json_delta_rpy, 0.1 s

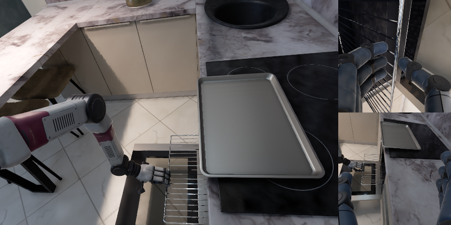R 511 -45 1081, 20 93 -32, 96 -12 26, 126, tips 0 -75 145, 23 74 147, 0 74 147, -23 74 147. L 366 512 432, 75 0 -67, -67 0 -75, 16, tips 0 15 145, 23 -19 146, 0 -19 146, -23 -19 146. Camera 538 129 1297, -15 69 -71, 99 8 -14

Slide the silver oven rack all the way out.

{"left": {"position": {"x": -4.4, "y": 0.1, "z": 20.4}, "rotation": {"roll": -0.1, "pitch": -0.3, "yaw": 0.0}, "grip": 0.28, "thumb": {"thumb_x": 0.0, "thumb_y": 5.9, "thumb_z": 0.0}, "index": {"index_x": 0.0, "index_y": -3.3, "index_z": 0.0}, "middle": {"middle_x": 0.0, "middle_y": -3.3, "middle_z": 0.0}, "ring": {"ring_x": 0.0, "ring_y": -3.4, "ring_z": 0.0}}}
